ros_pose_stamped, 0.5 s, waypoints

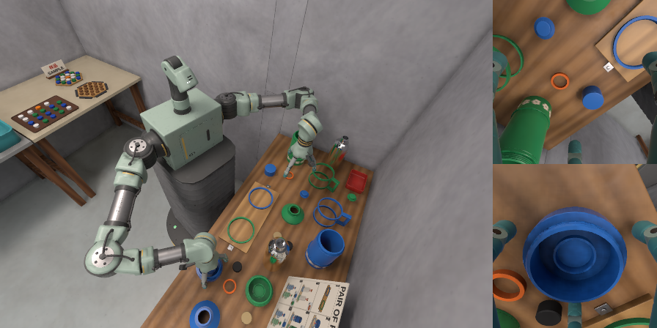R 440 -252 29, 0 0 -100, -60 80 0, 129, tips 0 -73 147, 62 36 147, -62 36 147. L 430 296 223, 0 0 -100, 0 -100 0, 142, tips 0 82 147, 71 -41 147, -71 -41 147. Base. Camera 698 -355 1025, -42 47 -78, 71 70 4
right_pose: {position: {x: 0.4397, y: -0.2521, z: 0.0288}, orientation: {x: 0.317, y: -0.948, z: -0.001, w: 0.002}}
right_gripper: {position: 0.1290}
right_thumb: {thumb_x: 0.0000, thumb_y: -0.0733, thumb_z: 0.1467}
right_index: {index_x: 0.0624, index_y: 0.0360, index_z: 0.1469}
right_middle: {middle_x: -0.0624, middle_y: 0.0360, middle_z: 0.1469}
left_pose: {position: {x: 0.4301, y: 0.2964, z: 0.2228}, orientation: {x: 1.000, y: 0.000, z: -0.001, w: 0.001}}
left_gripper: {position: 0.1421}
left_thumb: {thumb_x: 0.0000, thumb_y: 0.0820, thumb_z: 0.1466}
left_index: {index_x: 0.0711, index_y: -0.0410, index_z: 0.1465}
left_middle: {middle_x: -0.0711, middle_y: -0.0410, middle_z: 0.1465}
base: {forward: 0.0000, left: 0.0000, turn_left: 0.000}

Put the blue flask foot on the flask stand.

right_pose: {position: {x: 0.4394, y: -0.2518, z: 0.0252}, orientation: {x: 0.317, y: -0.948, z: 0.000, w: 0.000}}
right_gripper: {position: 0.1068}
right_thumb: {thumb_x: 0.0000, thumb_y: -0.0593, thumb_z: 0.1468}
right_index: {index_x: 0.0524, index_y: 0.0300, index_z: 0.1469}
right_middle: {middle_x: -0.0524, middle_y: 0.0300, middle_z: 0.1469}
left_pose: {position: {x: 0.4297, y: 0.2963, z: 0.2230}, orientation: {x: 1.000, y: 0.000, z: -0.001, w: 0.001}}
base: {forward: -0.0001, left: 0.0000, turn_left: 0.000}
